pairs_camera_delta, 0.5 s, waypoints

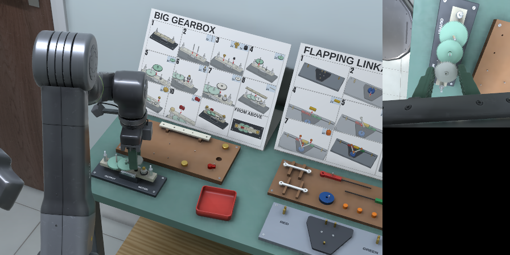R -143 78 1620, -2 76 65, 9 -64 76, 39. Base. Camera 1195, 2 -76 -65

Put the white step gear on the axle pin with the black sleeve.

position x=+1 y=+7 z=+5 rotation rx=+0.1 ry=+0.0 rz=+0.0 grip=-10 | base forward=+0 left=+0 turn_left=+0.0
